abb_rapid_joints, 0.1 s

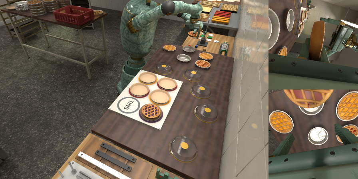R joints 138 7 -118 83 -75 87 -54, 511 -5 177, 0 4 -100, 100 1 0, 110. L joints 81 55 -83 95 -21 57 -27, 521 107 150, 1 -100 0, -1 0 100, 18. Torso joints 243. Base. Camera 715 -1460 790, -34 67 -66, 89 45 0
T_ROB_R: MoveAbsJ [137.6,6.7,-118.4,83.4,-75.2,86.9,-54.2], vmax, fine, tool0;
T_ROB_R: g_MoveTo 110.0;
T_ROB_L: MoveAbsJ [81.0,54.7,-82.7,95.4,-21.1,57.4,-27.0], vmax, fine, tool0;
T_ROB_L: g_MoveTo 18.3;
Set_torso [243.5];
Set_base [0.0,0.0,0.0];

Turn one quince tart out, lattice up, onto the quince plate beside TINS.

T_ROB_R: MoveAbsJ [139.6,6.0,-118.1,81.9,-74.8,90.3,-56.3], vmax, fine, tool0;
T_ROB_L: MoveAbsJ [80.0,50.1,-82.6,97.6,-20.1,49.3,-24.3], vmax, fine, tool0;
T_ROB_L: g_MoveTo 16.3;
Set_base [0.0,0.1,0.0];
